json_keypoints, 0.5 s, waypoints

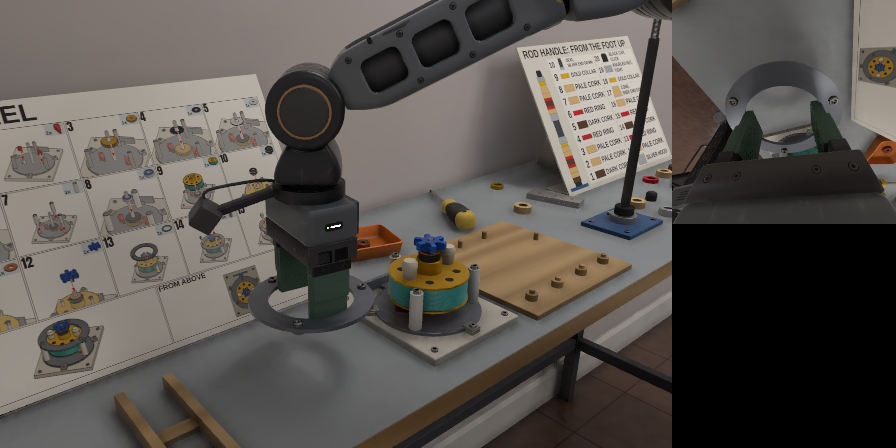R 477 426 833, 0 1 -100, 97 -23 0, 61. Base. Camera 57 778 1119, 68 -63 -36, -68 -73 -1
{"arm": {"points": [477.0, 424.6, 952.8, 438.0, 434.9, 832.7, 516.6, 416.4, 832.8]}, "base": [0.0, 0.0, 0.000]}

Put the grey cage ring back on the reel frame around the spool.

{"arm": {"points": [461.2, 319.1, 999.1, 422.4, 334.2, 879.0, 500.9, 304.9, 879.2]}}
